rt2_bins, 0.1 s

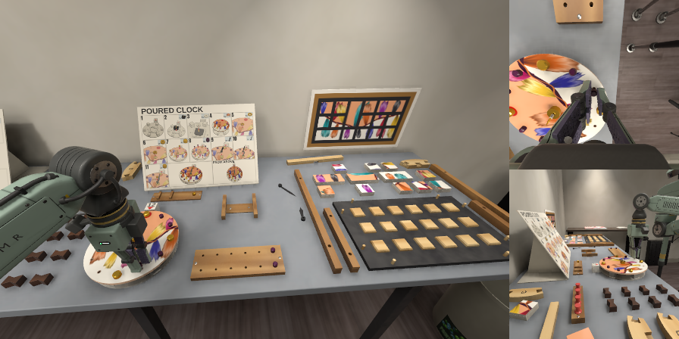R 523 255 934, 0 0 -100, -100 -3 0, 9. Base. Camera 245 -2 1363, 83 -2 -55, -2 -100 0

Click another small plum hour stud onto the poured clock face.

0 128 127 126 128 128 128 255 128 128 128
